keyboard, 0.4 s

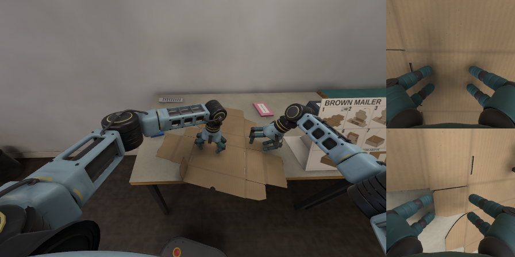R 309 533 409, -36 93 10, -90 -37 24, 60, tips 19 -38 120, 19 38 120, -19 38 120, -19 -38 120. L 79 541 390, 0 100 -1, 97 0 -26, 60, tips 19 38 120, 19 -38 120, -19 -38 120, -19 38 120. Base. Camera 552, 0 72 69, 100 0 0

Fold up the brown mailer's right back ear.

R> a1 L> f2 s1
